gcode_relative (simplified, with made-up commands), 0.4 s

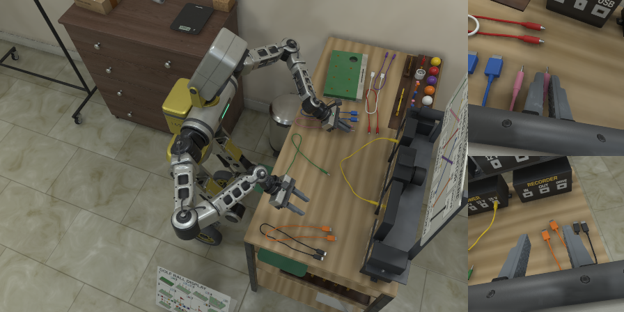R 500 -240 1005, 82 -2 -57, -2 -100 0, 45. L 567 254 854, 82 9 -57, 11 -99 0, 9. Base. Camera 582 -847 2292, -26 47 -84, 93 37 -7

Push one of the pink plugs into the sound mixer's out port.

T2 G91 G1 X60.9 Y-20.6 Z22.0 A0.0 B0.0 C-3.9 S0.1
